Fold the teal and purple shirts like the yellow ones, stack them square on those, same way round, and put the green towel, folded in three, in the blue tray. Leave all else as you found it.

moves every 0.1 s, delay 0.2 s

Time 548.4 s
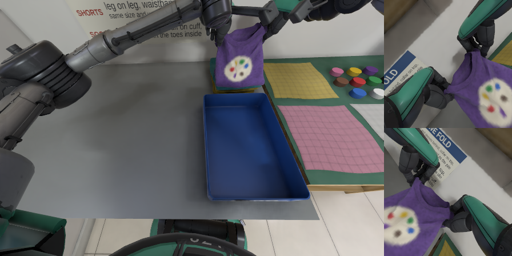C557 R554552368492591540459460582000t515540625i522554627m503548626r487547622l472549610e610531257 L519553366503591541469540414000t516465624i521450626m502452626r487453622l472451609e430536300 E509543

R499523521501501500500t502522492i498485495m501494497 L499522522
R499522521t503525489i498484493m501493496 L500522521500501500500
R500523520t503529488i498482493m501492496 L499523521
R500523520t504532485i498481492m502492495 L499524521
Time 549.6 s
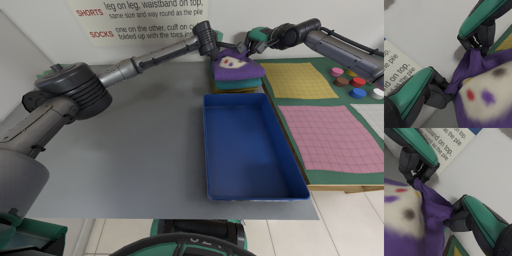C557 R553576387492591541461459583000t515540625i522553627m505548626r487547622l472549610e597540269 L519575386505591542468541414000t516465624i521449626m502452626r487453622l472451609e437544300 E509543

hold
hold
hold
R501499500
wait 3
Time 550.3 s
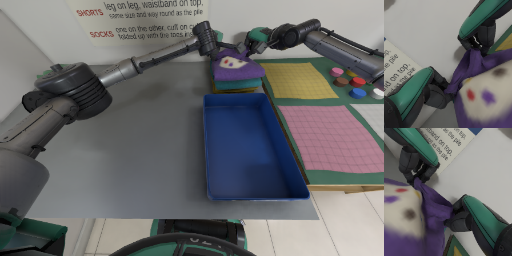C557 R554575388492591541461459583000t514541625i521554627m504548626r487547622l472549610e597540269 L519575386505591542468541414000t516465624i521449626m502452626r487453622l472451609e436544300 E509543

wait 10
R500499503 L500499503
R501498507501500500500 L500498506501501500500
R501498511502500501500 L499498511502501500500
R501499513502501501500 L499499513
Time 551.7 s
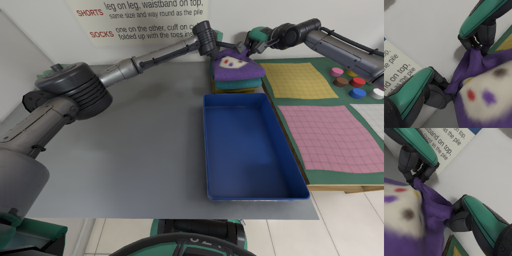C557 R554575389492591542461459582000t514541625i521554627m504548626r487547622l472549610e596540270 L519575388505591542468541415000t516465624i521449626m502452626r487453622l472451609e437544300 E509543

R501501511 L499501512502500499500
R501501508502501500500 L500501509502501499500
R501501504
R500500502 L500500501
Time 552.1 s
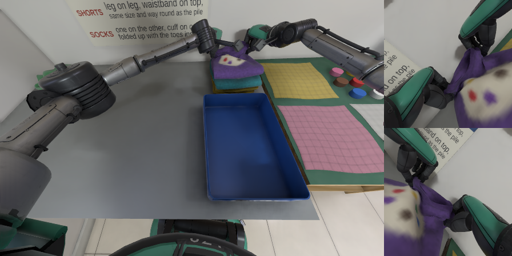C557 R554575393492590544462457582000t514541625i521554627m504548626r487547622l472549610e592541272 L518575392506590544468543416000t516465624i521449626m502452626r487453622l472451609e439544300 E509543

hold
hold
hold
hold
hold
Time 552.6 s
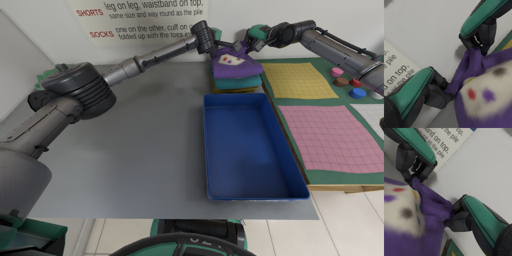C557 R554575394492589544462456582000t514541625i521554627m504548626r487547622l472549610e592541272 L518575393506589545467544416000t516465624i521449626m502452626r487453622l472451609e439544300 E509543

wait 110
R500492498 L500493498
R499484495499499500500e506490498 L500485496
R499474492e509485497 L500474492499499500500
R499468490499499500500 L501468489
R499466488 L501464487499499500500e495483502
R499467485499499500500 L501467484e495483502
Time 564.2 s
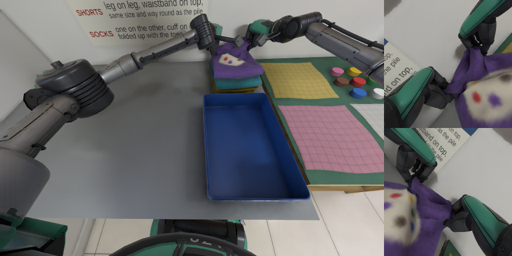C557 R554569392492590544462457582000t514541625i521554627m504548626r487547622l472549610e595536271 L518568390506590544468543416000t516465624i521450626m502452626r487453622l472451609e437541300 E509543

R500468482 L501468481499499501500
R501469479499499499500 L501470479
R501470477 L501471476
R501472476498499500500t502520492 L501471475499500500500
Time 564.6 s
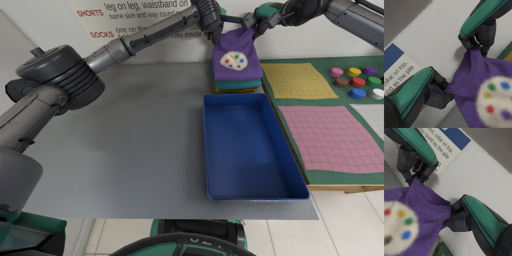C557 R554556386492590543461457582000t514541625i521554627m504548626r487547622l472549610e600532267 L519556384505590543469542415000t516465624i521450626m502452626r487453622l472451609e435535301 E509543

R501473474t503523491i498484494m501493497 L501473473
R501475473t503526489i498482493m501493496 L501474473499499500500
R501474471t504530487i498480492m501492496 L501475471e495487500
R501475470t505533484i499479491m500491495 L501475469
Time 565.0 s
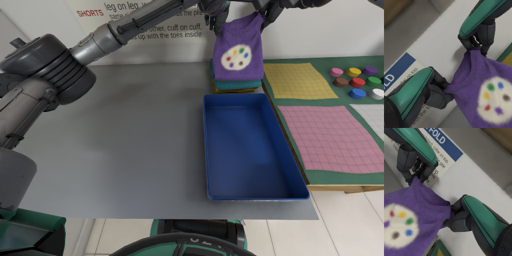C557 R555545376492591541460459582000t514540625i521554627m505547626r487547622l472549610e606528261 L519545374505590542469542415000t516465624i521450626m502452626r487453622l472451609e433532301 E509543

R501479468t505536482i498478490m500490494e515490481 L501478468
R501485468 L501485468
R501498469 L501498470
R501511474m503492495 L501512474
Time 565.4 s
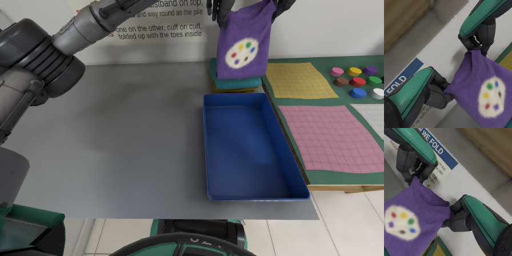C557 R555535364492591541460459582000t515541625i522553627m503547625r487547622l472549610e613524253 L520535362504590542470542414000t516465624i521450626m502452626r487453622l472451609e431527301 E509543

R500525489 L501524490
R499531506 L500530506e496511499
R499532517t503528487i497481492m502494496 L499531518
R499530521t502519492i497486495m502496498 L499531521
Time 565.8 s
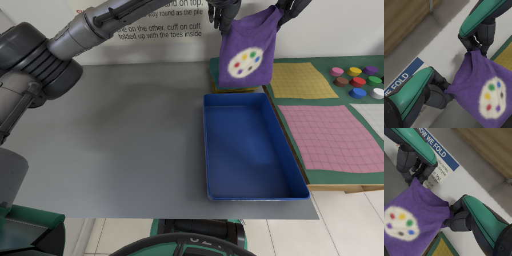C557 R555541356492591541460459582000t515541625i523554627m503546625r487547622l472549610e616528249 L520541354504590542469542414000t516465624i521450626m502452626r487453622l472451609e429531301 E509543

R499528523t502518493i498487495 L499528523500501500500
R499526524t503521492i500484494 L499526524
R499525525t503525490i499483494m500494497 L499525526500501500500
R499525525500501499500t503528487i499482492m500493496e487506516 L499526526
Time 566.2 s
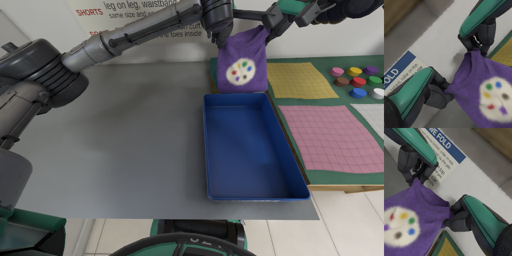C557 R555553364491591541460460582000t515540625i520554626m504546625r487547622l472549610e612532254 L520553363504591542469541414000t516465624i521450626m502452626r487453622l472451609e429536300 E509543

R499525526t503531486i499480492e486505516 L499526526
R499525525501501500500t505533483i501477490m502492495 L499525525
R500527524t505534482 L499525525501501500500
R500526522501501500500 L500526523e506507499
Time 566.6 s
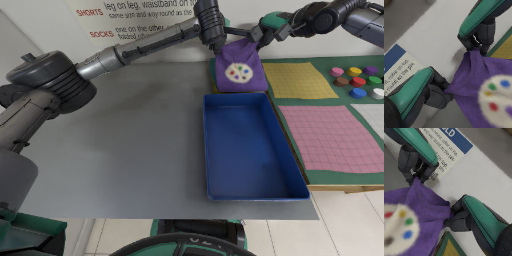C557 R555563375492591540460460583000t514541625i518554627m502546625r487547622l472549610e606534261 L519564373504591541468540414000t516465624i521450626m502452626r487453622l472451609e431540300 E509543

R500521518502501500500 L499522519502501499500
R500516512502501501500 L500516513
R501508506t503531485i499478491m502493497 L500509506
Rt502523490i500482493m502496498
